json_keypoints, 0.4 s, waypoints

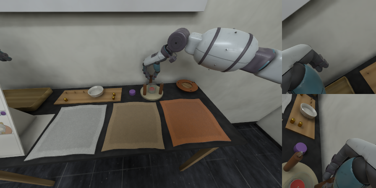R 779 -117 94, 15 -7 -99, 46 89 1, 9, tips 22 42 153, 30 70 154, 6 73 155. L 659 557 259, 0 0 -100, -100 0 0, 119, tips 21 13 152, 30 -130 154, 6 -130 154. Base. Head -5 42. Camera 261 -7 416, 74 -6 -67, -9 -100 0
{"right": {"points": [761.6, -108.5, 212.1, 772.6, -129.6, 93.6, 785.9, -103.6, 93.8], "thumb": [21.8, 41.6, 153.4], "index": [30.0, 69.9, 154.3], "middle": [5.7, 72.6, 155.0]}, "left": {"points": [658.7, 557.4, 379.1, 589.2, 557.4, 259.1, 728.2, 557.4, 259.1], "thumb": [21.4, 13.5, 151.9], "index": [29.9, -129.6, 153.6], "middle": [5.8, -130.1, 154.5]}, "base": [0.0, 0.0, 0.000], "head": [-0.087, 0.733]}

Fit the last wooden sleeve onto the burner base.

{"right": {"points": [762.3, -108.6, 202.1, 775.4, -125.6, 83.6, 784.5, -107.8, 83.7], "thumb": [21.8, 52.0, 150.5], "index": [29.6, 65.2, 152.5], "middle": [5.8, 67.1, 153.3]}}
